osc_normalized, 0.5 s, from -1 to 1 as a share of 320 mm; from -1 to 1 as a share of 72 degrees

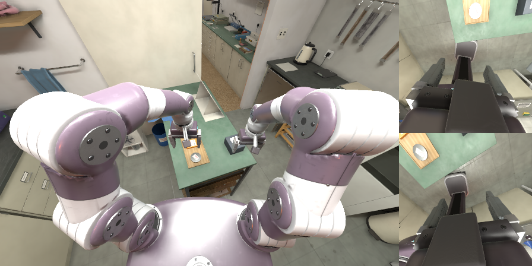R 354 -215 1241, 0 0 -100, 0 -100 0, 94. L 346 52 1298, 0 0 -100, 0 -100 0, 94. Base. Head 0 52. Camera 16 -5 1791, 62 0 -78, 0 -100 0

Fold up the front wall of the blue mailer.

[-0.002, 0.004, 0.001, 0.000, 0.000, 0.000, -1.00, -0.002, 0.005, 0.000, 0.000, 0.000, 0.000, -1.00, -0.012, 0.477, -0.165, 0.000, 0.000]
